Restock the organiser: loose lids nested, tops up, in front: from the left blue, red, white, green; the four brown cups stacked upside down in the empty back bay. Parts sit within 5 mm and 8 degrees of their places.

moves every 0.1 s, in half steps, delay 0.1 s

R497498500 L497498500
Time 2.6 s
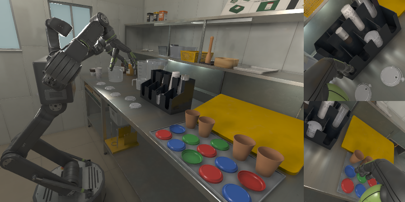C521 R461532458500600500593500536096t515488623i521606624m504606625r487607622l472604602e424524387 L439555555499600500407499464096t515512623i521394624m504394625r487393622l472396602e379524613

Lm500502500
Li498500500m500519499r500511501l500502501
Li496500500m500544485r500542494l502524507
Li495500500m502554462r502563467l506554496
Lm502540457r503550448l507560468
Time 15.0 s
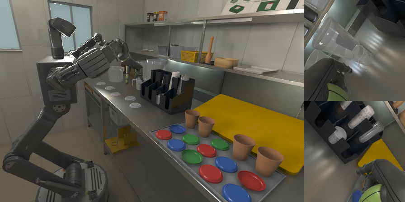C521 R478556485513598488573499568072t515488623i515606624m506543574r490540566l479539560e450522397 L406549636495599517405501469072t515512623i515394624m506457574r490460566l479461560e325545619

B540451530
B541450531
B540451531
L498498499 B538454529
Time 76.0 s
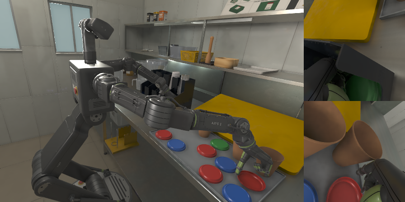C521 R604614373500599483600500498071t515488623i515604624m506544574r490540566l478539560e505552369 L542620535500598518401498514059t514504625i514404626m506456567r490458559l478460554e453545564

hold
L496496499t501496501
L496486499502500504500
L496486499i501506501
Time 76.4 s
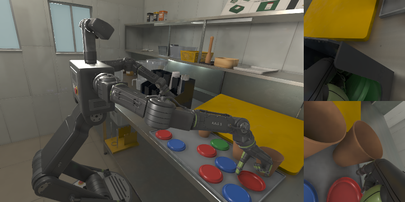C521 R604615373500599483600500498071t515488623i515604624m506544574r490540566l478539560e505552368 L542620536499598518401496514057t515503625i515404626m506456567r490458559l478460554e454544564

Li501507501
Li500506501
hold
hold
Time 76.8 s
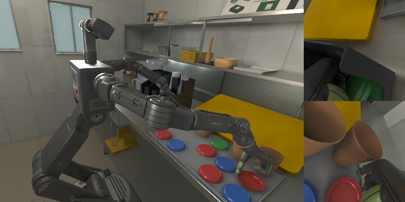C521 R604614373500599483600500498071t515488623i515604624m506544574r490540566l478539560e505552368 L542619536498598518401495513056t515501625i515404626m506456567r490458559l478460554e454544564

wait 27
Lt499498500i501505501
Lt499499500i500502500
Lt500501500i500499500
Lt501503500i500497500
Lt501505500i500496500
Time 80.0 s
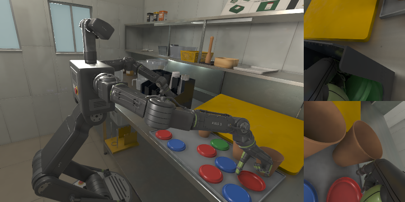C521 R604614373500599483600500498071t515488623i515604624m506544574r490540566l478539560e505552368 L542619536497598518401495514058t515502625i515403626m506456567r490458559l478460554e454544564

Lt500508499i500494499m500500503r500500502l500500502
Lm500500505r500501505
Lt500504499i501496499m500500506
Li500498499r500502503l500500502
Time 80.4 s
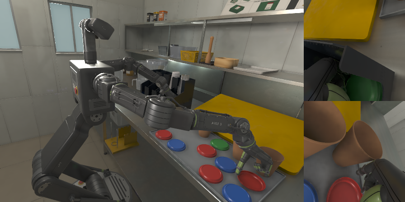C521 R604614373500599483600500498071t515488623i515604624m506544574r490540566l478539560e505552368 L542619536497598518401495514068t515510624i515397624m506457570r490459563l478460556e454544564

Lt500501500m500500503r500500502
Lt500501500r500500502l500500502
Li500499500
hold
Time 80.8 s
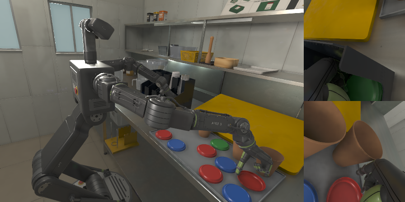C521 R604614373500599483600500498071t515488623i515604624m506544574r490540566l478539560e505552368 L542619536497598518401495514071t515511623i515395624m506457574r490459566l478460558e454544564

Ll501501501
Ll501501502
Ll500501501
Ll500501501
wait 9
L497500500
hold
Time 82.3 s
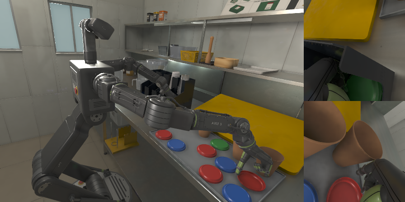C521 R604614373500599483600500498071t515488623i515604624m506544574r490540566l478539560e505552368 L542619536497598518401495514071t515512623i515395624m506457574r490459566l478461560e454544564

L497500500
L497500500
L497502500
hold
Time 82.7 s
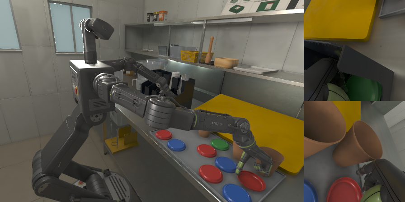C521 R604614373500599483600500498071t515488623i515604624m506544574r490540566l478539560e505552368 L542620536497598518401495514071t515512623i515395624m506457574r490459566l478461560e454544564

hold
hold
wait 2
Lt500499500i502499500
hold
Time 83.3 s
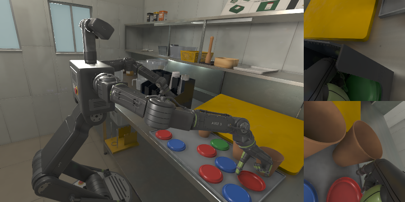C521 R604614373500599483600500498071t515488623i515604624m506544574r490540566l478539560e505552368 L542620536497598518401495514071t515512623i515395624m506457574r490459566l478461560e454544564

Li502499500
Lt500499501i502499500
Li502499500
Li502499500
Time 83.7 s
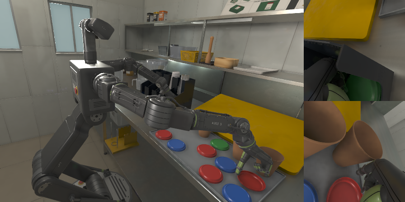C521 R604614373500599483600500498071t515488623i515604624m506544574r490540566l478539560e505552368 L542620536497598518401495514070t515510624i518394624m506457574r490459566l478461560e454544564

Lt500501500i502499500
Li502499500
Li502499500
Li501499500
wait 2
Li500501500
hold
Li500502501
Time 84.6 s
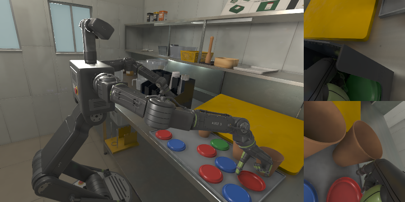C521 R604614373500599483600500498071t515488623i515604624m506544574r490540566l478539560e505552368 L542620536497598518401495514071t515511623i521393624m506457574r490459566l478461560e454544564

Li500503501
Li500502500
Li500499499
Li500501500
Li500503501
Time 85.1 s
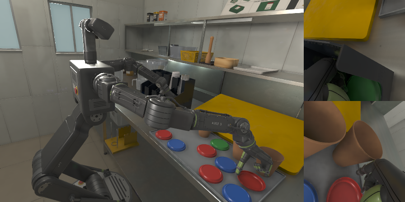C521 R604614373500599483600500498071t515488623i515604624m506544574r490540566l478539560e505552368 L542620536497598518401495514071t515511623i521395624m506457574r490459566l478461560e454544564

hold
Li500503501
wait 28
Lt500501500i494495499
hold
